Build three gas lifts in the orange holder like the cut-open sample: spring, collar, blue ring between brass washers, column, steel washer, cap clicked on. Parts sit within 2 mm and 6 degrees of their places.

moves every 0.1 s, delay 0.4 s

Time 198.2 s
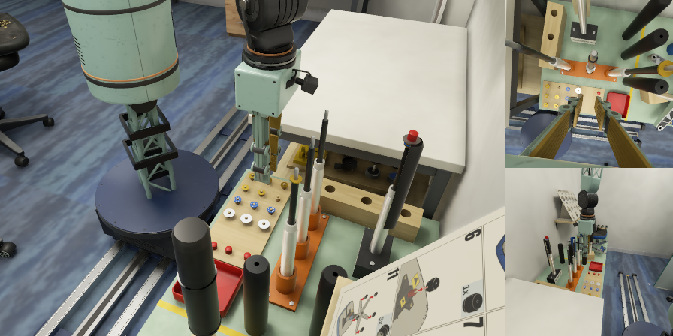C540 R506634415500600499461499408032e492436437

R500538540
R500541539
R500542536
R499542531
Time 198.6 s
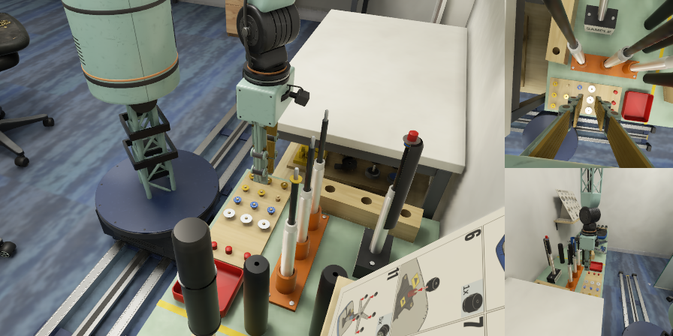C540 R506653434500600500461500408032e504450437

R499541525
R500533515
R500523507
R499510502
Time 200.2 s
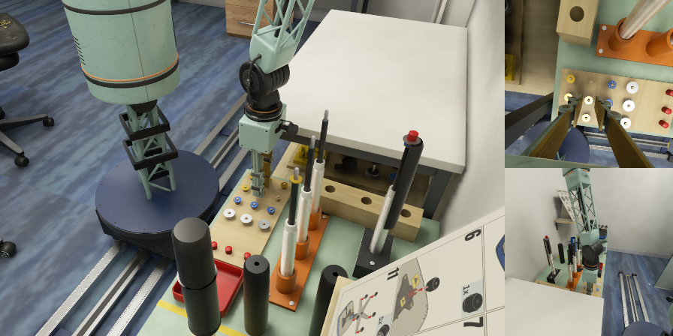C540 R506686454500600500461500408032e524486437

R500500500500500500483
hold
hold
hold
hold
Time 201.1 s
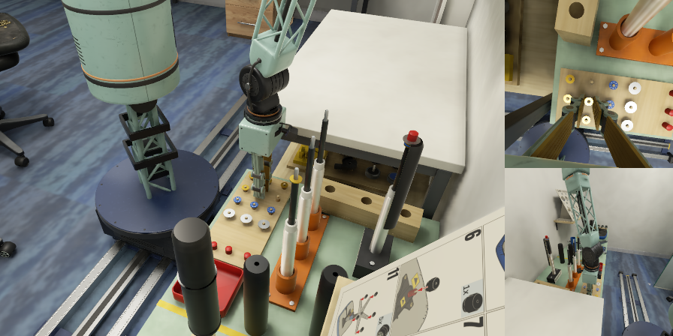C540 R506687454500600500461500408021e524487437

R502466493
R504458486
R505452481
R506451476
R507452474
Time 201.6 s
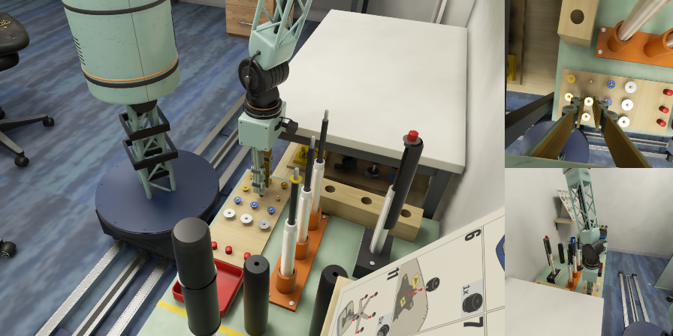C540 R506679453501600499461500408021e522478438

R507453473
R507453473
R507453472
R508452473
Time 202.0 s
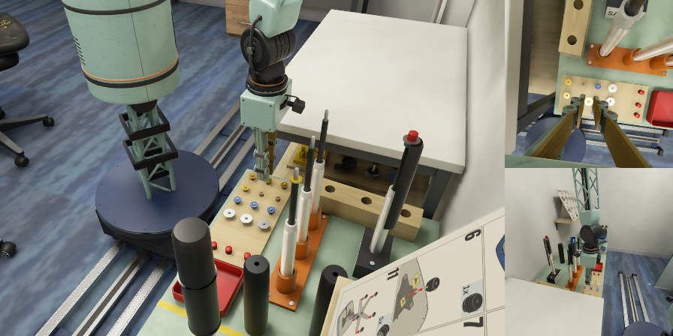C540 R508658444500600500461500408021e512456440

R508453472
R507453473
R507453472
R507453472
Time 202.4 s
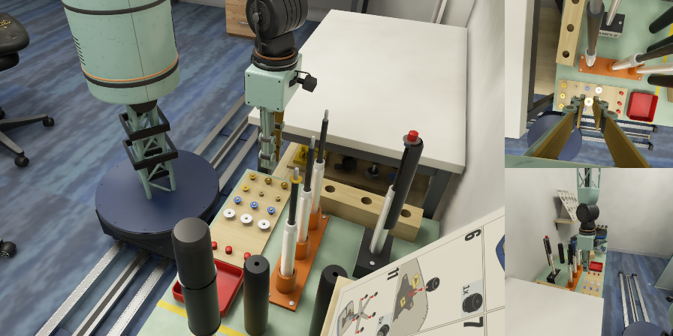C540 R511638432500600500462500408021e501436444

R508453471
R510455471
R514457471
R520467472
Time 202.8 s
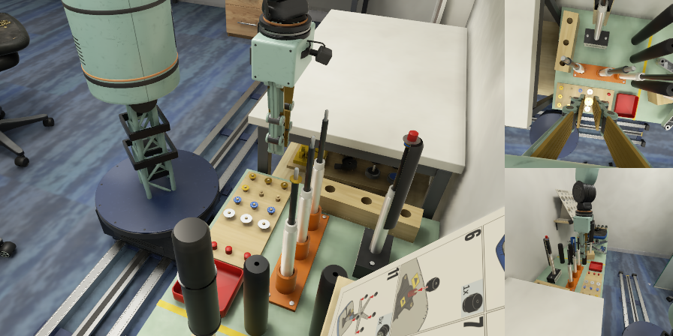C540 R514618421500600500461500408021e491421449

R525479475
R524493481
R519502489
R511505495
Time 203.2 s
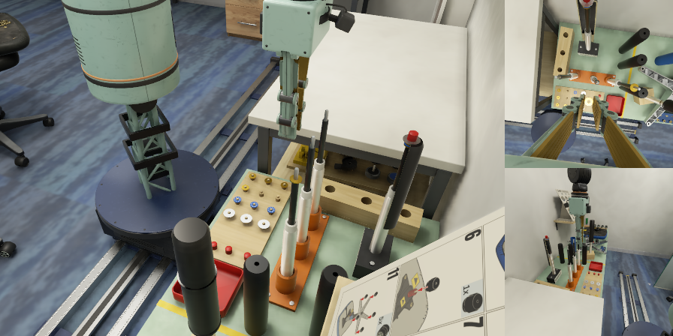C540 R520600409500600501461501408021e484413454

hold
hold
hold
R501504500
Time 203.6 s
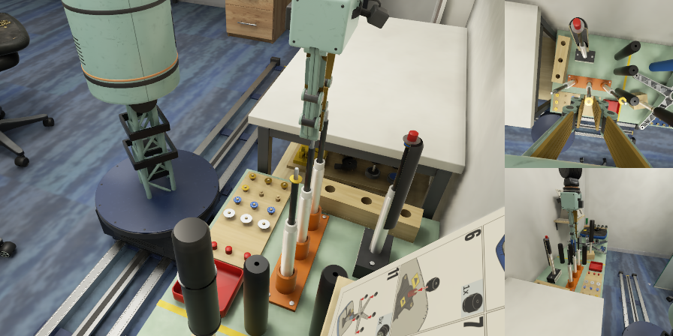C540 R528599404499600501461500408021e488415453

R501508500
R500510500
R500510500
R500509500
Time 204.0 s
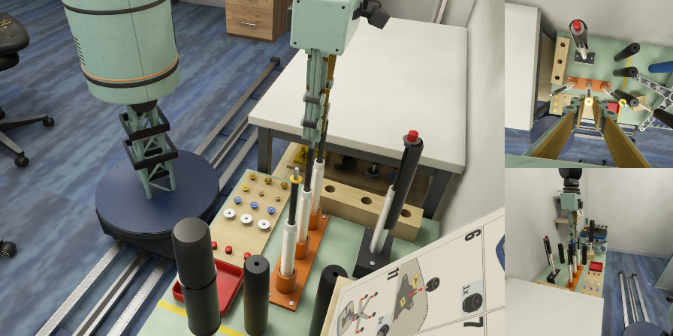C540 R528599404500600500461500408021e487415453

R500510500
R500509500
R500508500
R500505500
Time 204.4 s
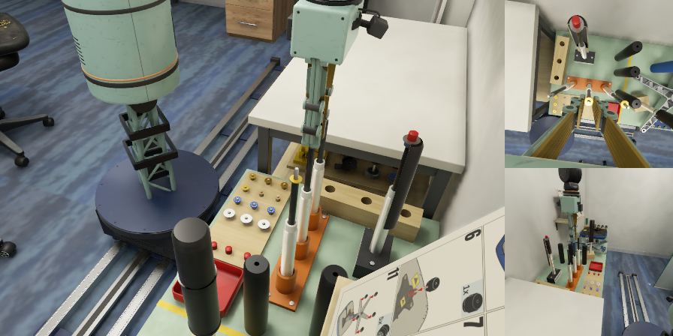C540 R528604404500600500461500408021e489418451

hold
hold
R500500500500500500511
hold
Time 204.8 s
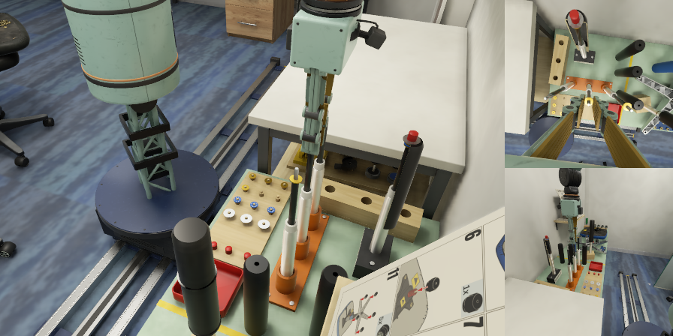C540 R528607404500600500461500408021e490420450

hold
hold
R499500501
R491499504
R481499509
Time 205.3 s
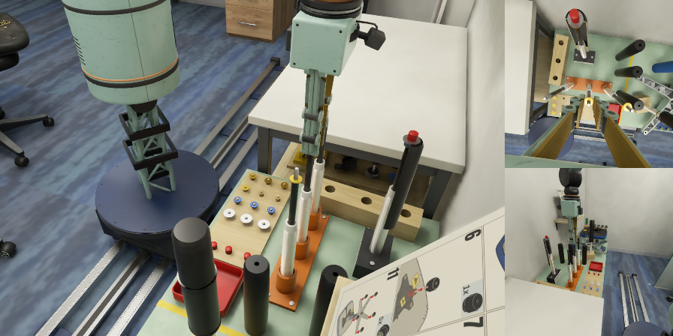C540 R528607404500600500461500408032e490420450

R472505516
R470516524
R473529530
R478538534
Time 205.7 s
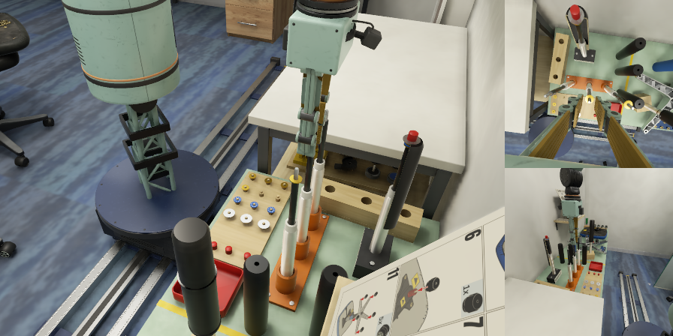C540 R524607406500600500461500408032e488419450

R482542535
R484543534
R485543534
R486544534
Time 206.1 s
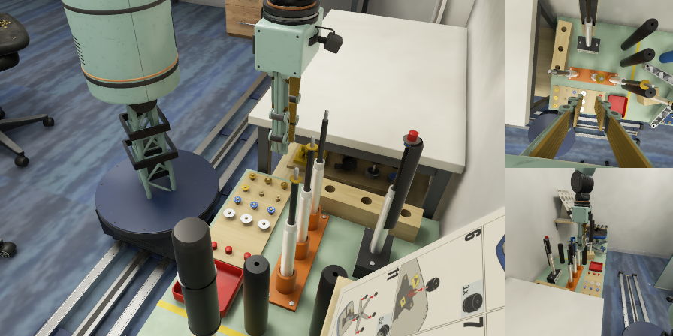C540 R513618417501600500461500408032e489421448

R485544535
R485543534
R485543533
R486544534
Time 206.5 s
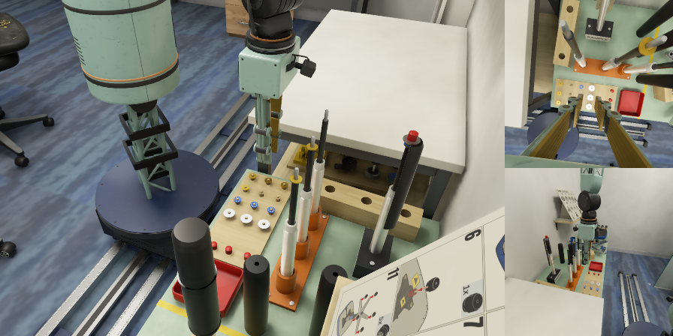C540 R506636432500600500461500408032e497434442

R486545533
R487546530
R489546526
R491544521
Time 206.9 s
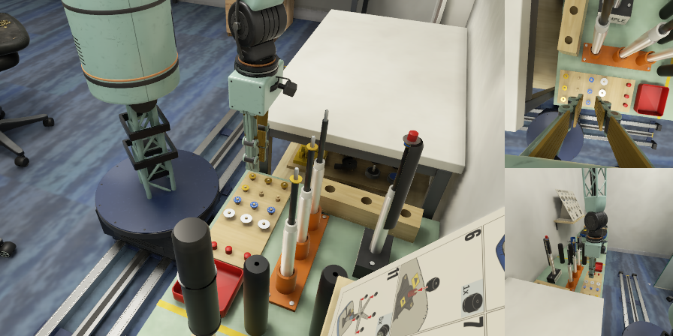C540 R500655446500600500461500408032e508453438

R494535513
R497524506
R499512502
hold
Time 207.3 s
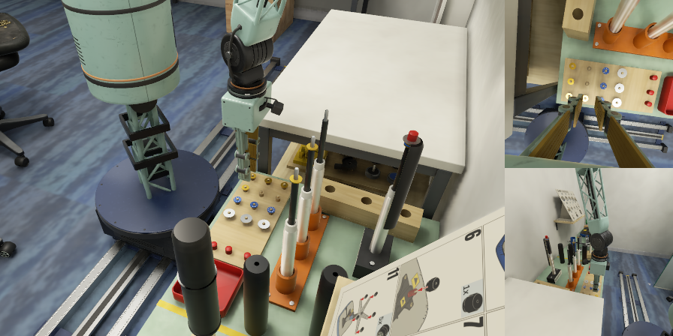C540 R495675458500600500461500408032e518476434

hold
hold
R500506500
R500512500
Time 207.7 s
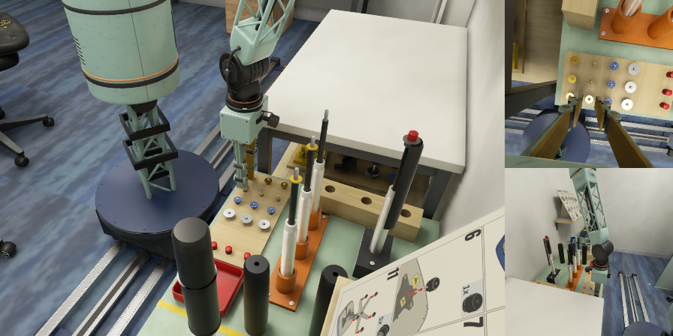C540 R494681459500600500461500408032e519484433

R500514500
R499512500500501500500
hold
R500502500
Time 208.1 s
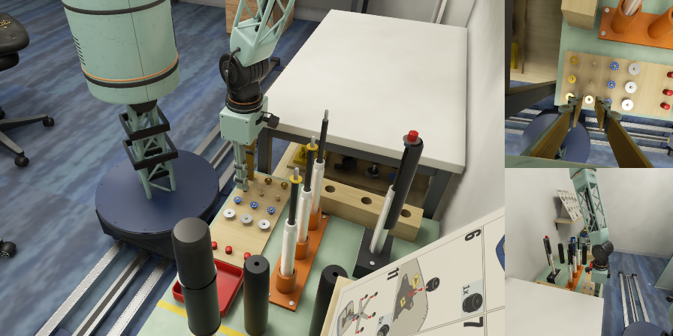C540 R494684459500600500461500408032e520487433

hold
hold
R500500500500500500483
R500500500
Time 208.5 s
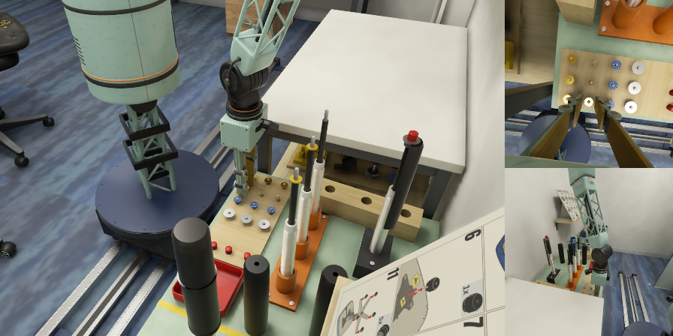C540 R494687459500600500461500408032e520490432

hold
hold
hold
hold
R500499500
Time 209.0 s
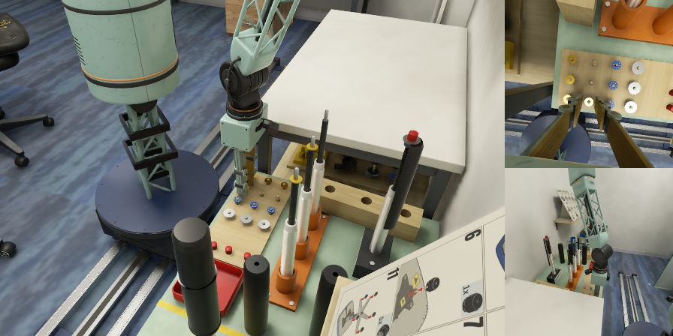C540 R494687459500600500461500408029e520490432

R500491500500500500492
R501480499
R505466496
R509457492
R514452488
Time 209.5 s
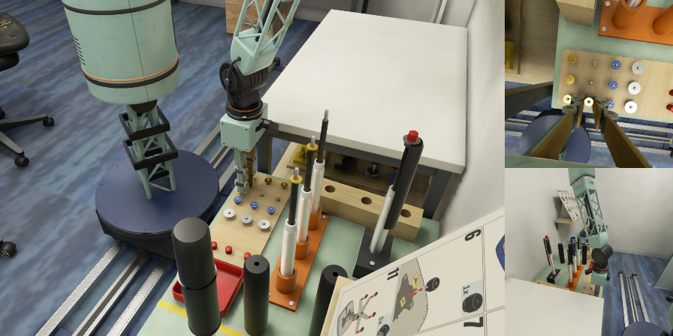C540 R494686459500600500461500408021e520489432

R517452486
R519452485
R520452484
R520452483500499500500
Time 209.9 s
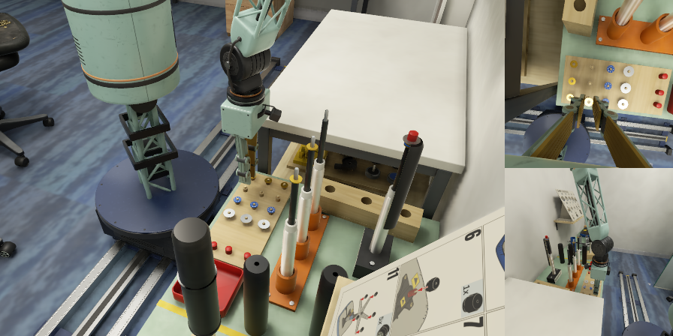C540 R497671457500600500461500408021e516469436

R520453483
R520453483
R521452483
R521452483
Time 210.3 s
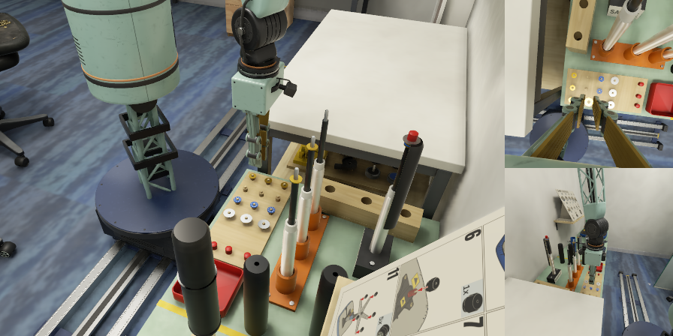C540 R505651450500600500461500408021e510446445

R521452483
R520453483
R521453483
R524454482
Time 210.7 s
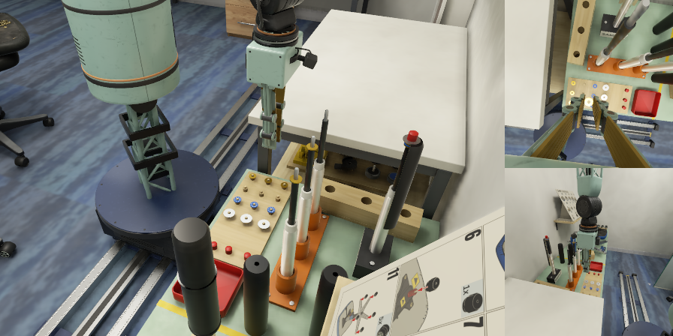C540 R514628442500600500461500408021e502426454

R526458481
R531468480
R532480481
R529493485
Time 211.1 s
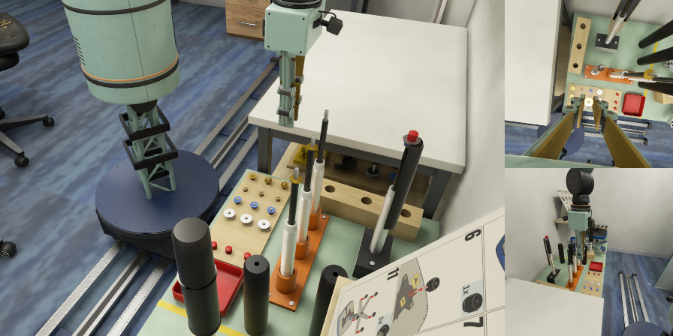C540 R522610436500600500461500408021e495412464

R521502491
R511504495
hold
hold
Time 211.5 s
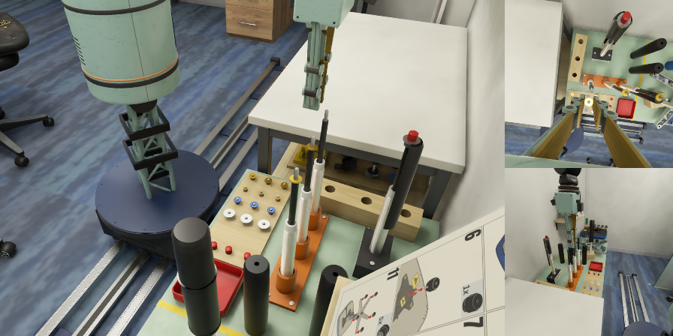C540 R534598429499600501461500408021e495410467

hold
R500505500
R500508500
R501511500
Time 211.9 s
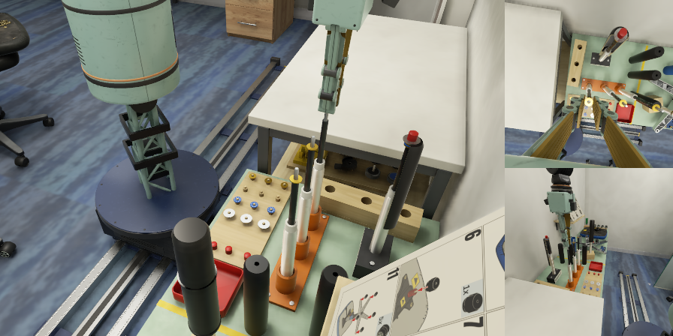C540 R538599427500600500461500408021e496411466

R500509500
R500509500
R500510500
R500510500
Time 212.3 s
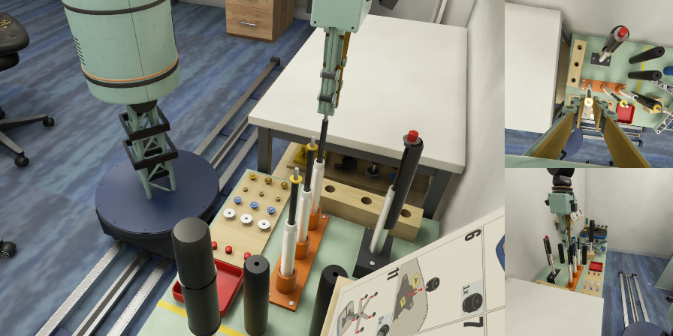C540 R538601427500600500461500408021e497413465

R500508500
R500504501
hold
R500500500
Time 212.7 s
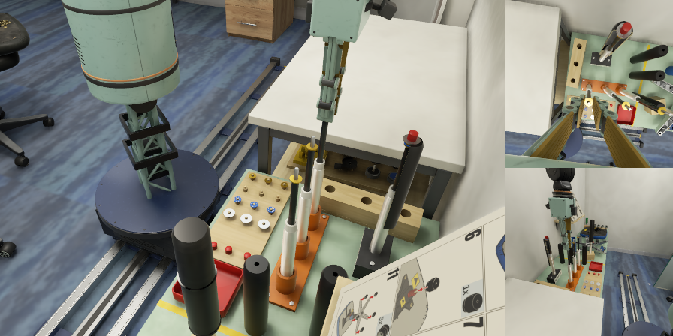C540 R538605427500600500461500408021e499416463

hold
R500500499500500500511
R500500500
hold
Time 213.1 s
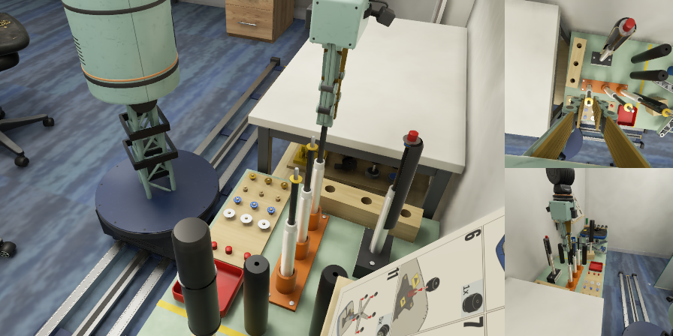C540 R538607427500600500461500408021e500417463

hold
R499500500
R491499504
R482499508
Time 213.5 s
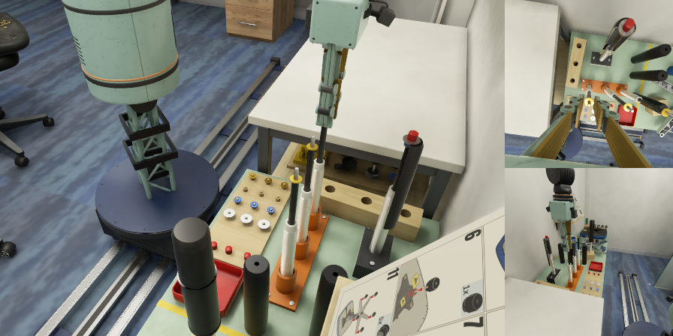C540 R538607427500600500461500408032e500417463

R475506510
R472517511
R475533510
R480545508
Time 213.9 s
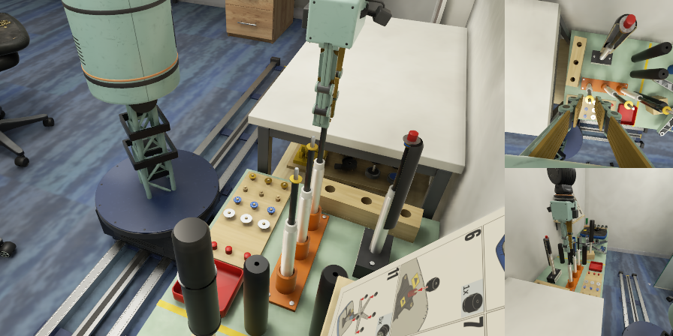C540 R533607429500600500461500408032e498415463

R485552506
R487553505
R488552505
R489553504
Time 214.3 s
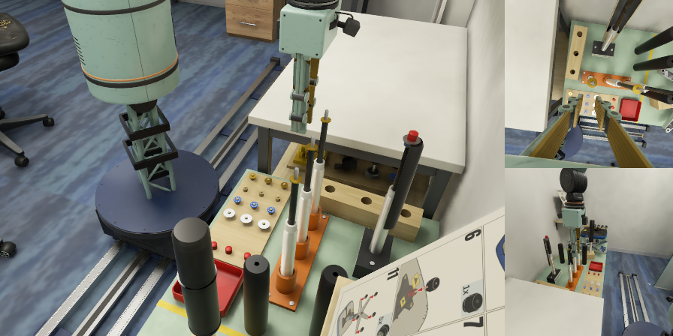C540 R523622433500600500461500408032e500422457

R489553504
R489553504
R489553504
R490552503
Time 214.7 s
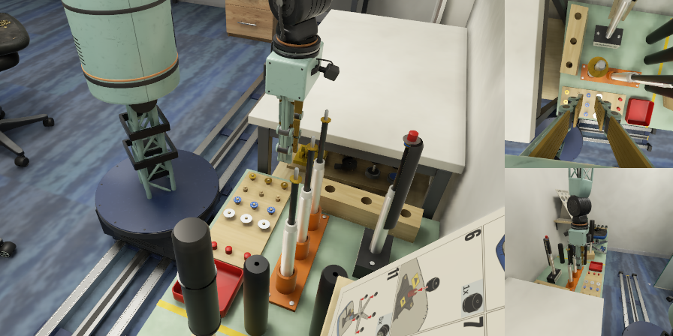C540 R519642435500600500461500408032e507440446

R491551503
R493546503
R496535502
R498523501
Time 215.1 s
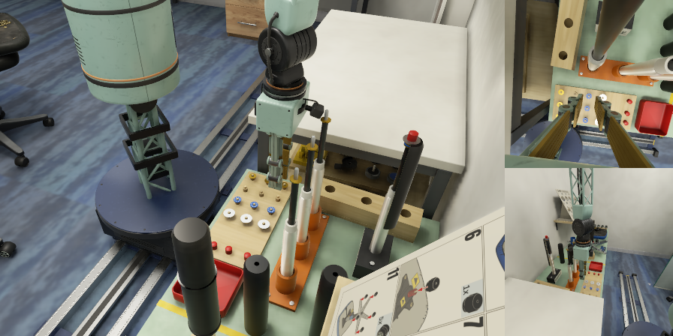C540 R514665436500600501461500408032e513462437

R500511500
hold
hold
R500499500
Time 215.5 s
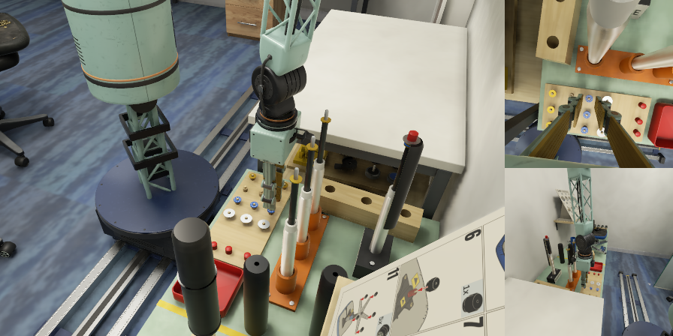C540 R512680437500600500461500408032e516478433

R500501500
R499505500
R499511500
R499513500
R499512500
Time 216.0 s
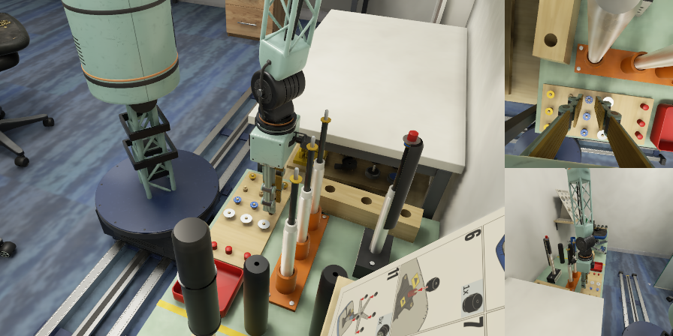C540 R512681437500600500461500408032e517479432

R499507500
hold
hold
R500499500500500500483
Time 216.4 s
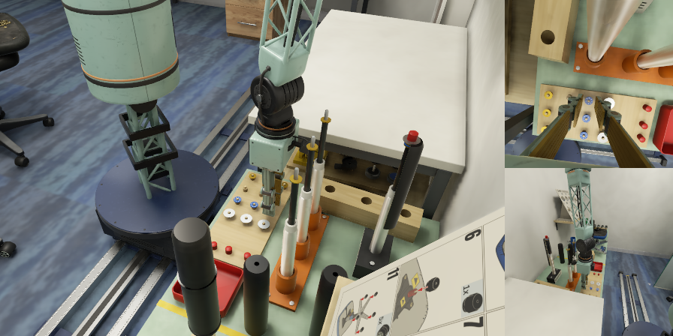C540 R512686437500600500461500408032e517484431

hold
hold
hold
R500499500
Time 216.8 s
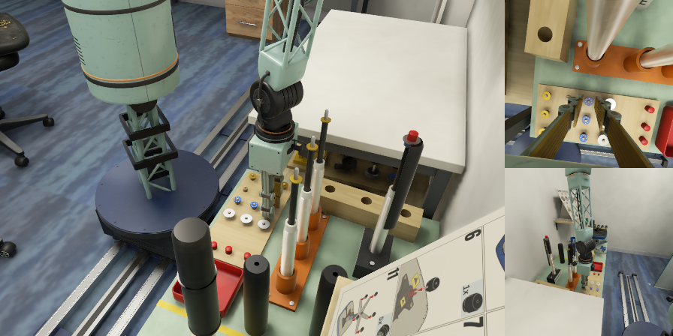C540 R512687437500600500461500408026e517484431

R500490500500500500492
R500479499
R498465492
R497457485
R496451478
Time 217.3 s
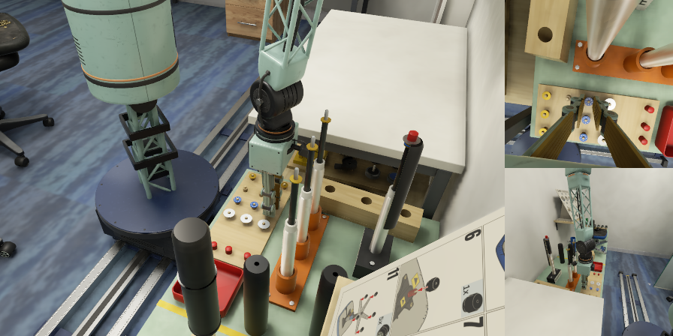C540 R512686437500600500461500408021e517483431

R496451474
R495452471
R495452470
R495453470
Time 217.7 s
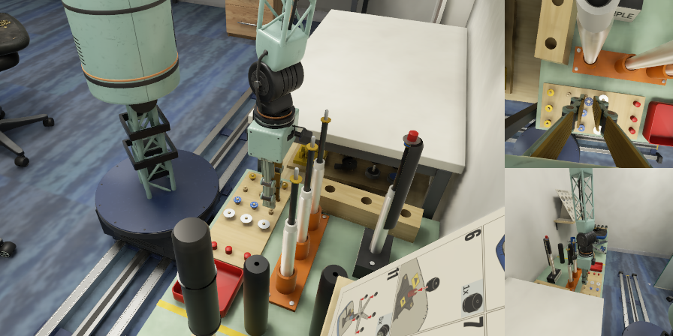C540 R511668431501600499461500408021e510465432

R495453470
R495452469
R495452470
R495452470
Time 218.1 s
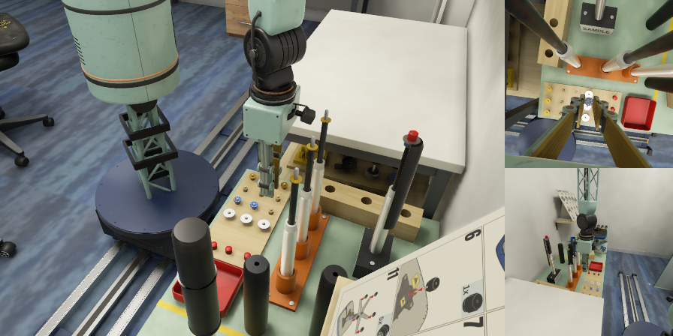C540 R509648419500600500462500408021e498446434

R495453470
R495453469
R497453469
R502455467
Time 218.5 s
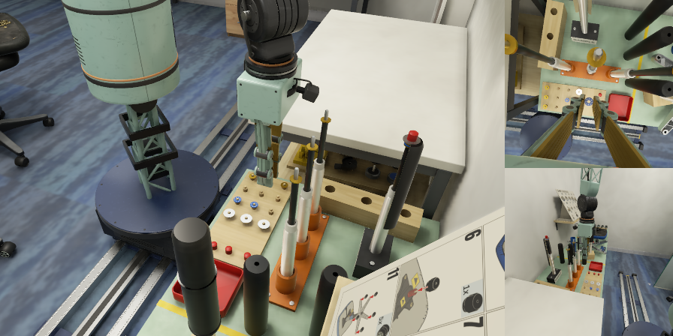C540 R507627407501600500461500408021e486430437

R508459466
R520471467
R529483471
R529496479
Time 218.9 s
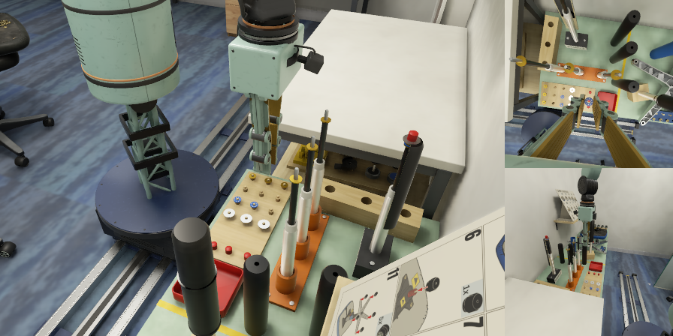C540 R505609396501600500461500408021e476419441

R522502488
R512504494
hold
hold
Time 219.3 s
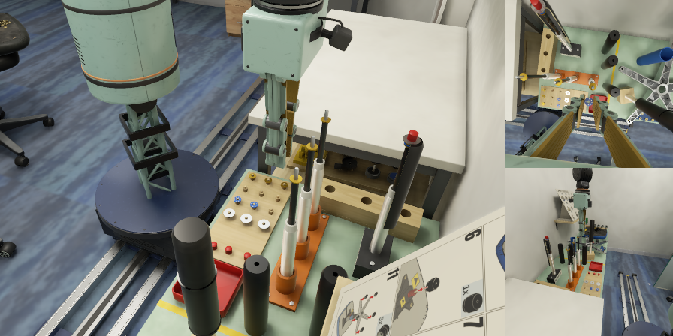C540 R514598383499600501461501408021e478420441

hold
R500505500
R500509500
R500513500
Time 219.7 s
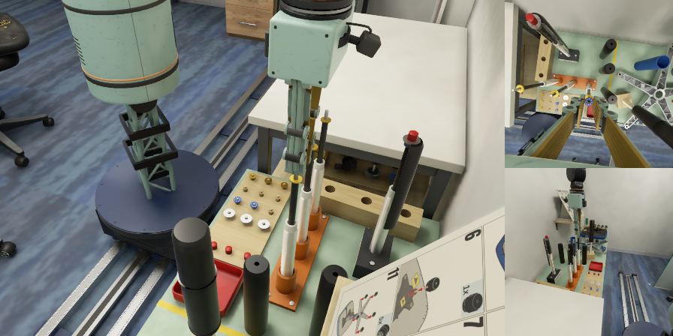C540 R518599381500600500461500408021e479421441

R500512500
R500512500
R500510500
R500506500
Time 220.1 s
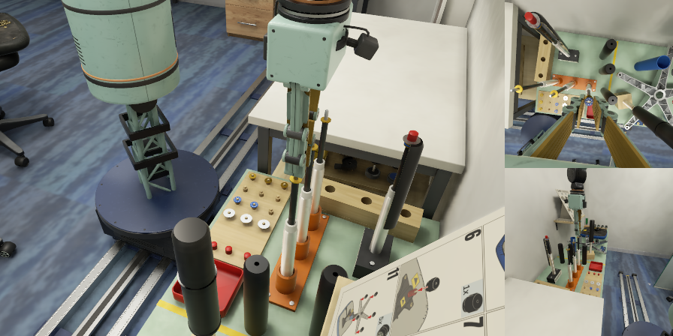C540 R518602381500600500461500408021e480423440

hold
hold
R500501500500500500511
hold
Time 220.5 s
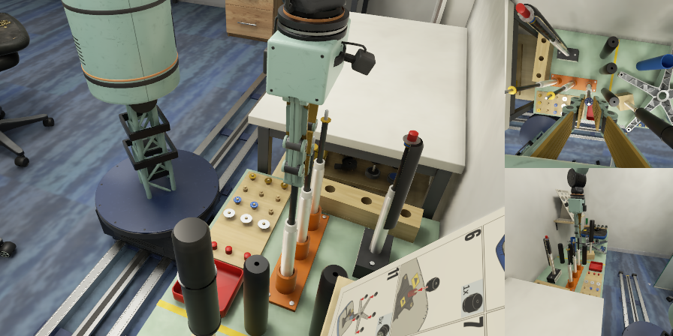C540 R518606381500600500461500408021e481425438

hold
hold
hold
R494499503
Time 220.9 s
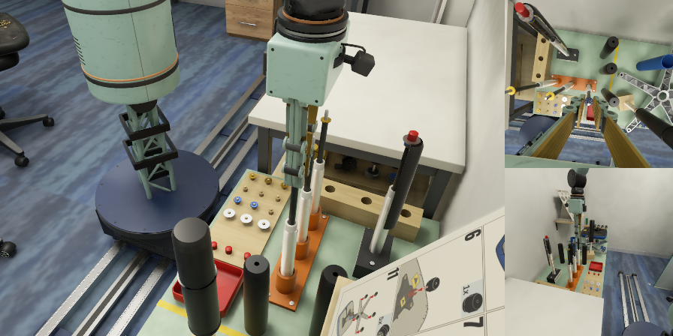C540 R518606381500600500461500408029e481425438

R486499506
R478502513
R475507519
R478519526
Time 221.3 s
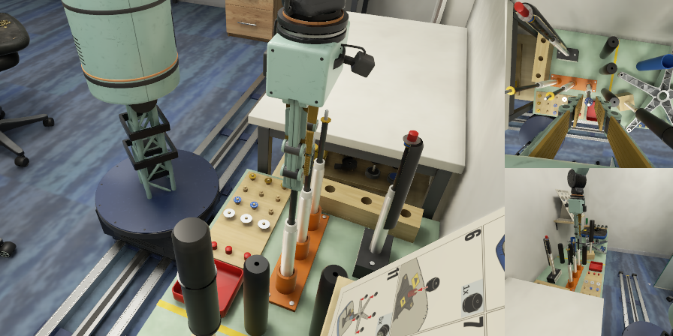C540 R518606381500600500461500408032e481425438

R485530531
R491538535
R494538536
R495539535
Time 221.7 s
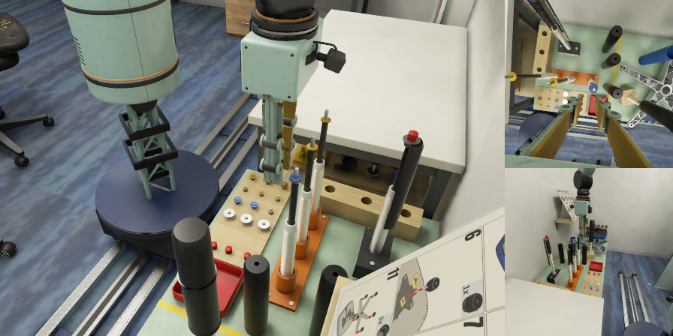C540 R508610389501600499461500408032e477422438

R496540534
R497540534
R497539534
R496540534
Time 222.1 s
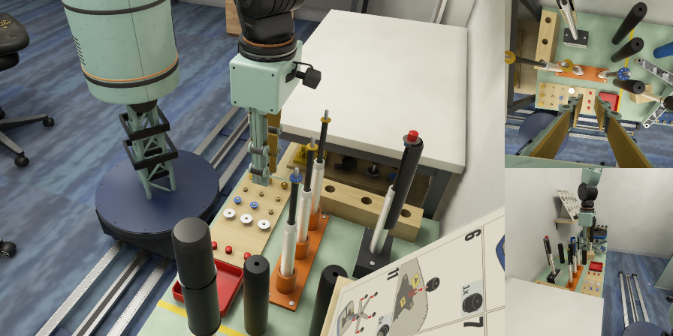C540 R505626403500600499461499408032e484430436

R496540534
R496540534
R496540533
R497541532
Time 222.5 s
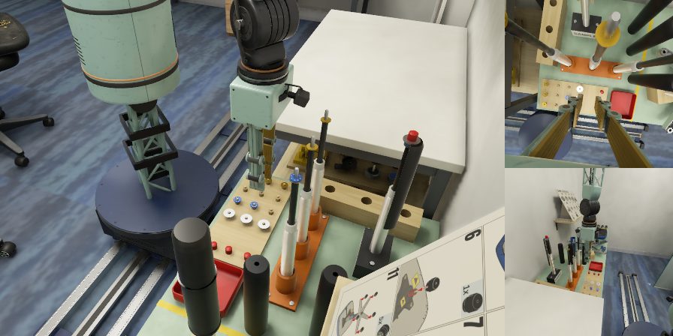C540 R503643418500600500461500408032e493442433

R497542531
R497543526
R498541521
R498534513
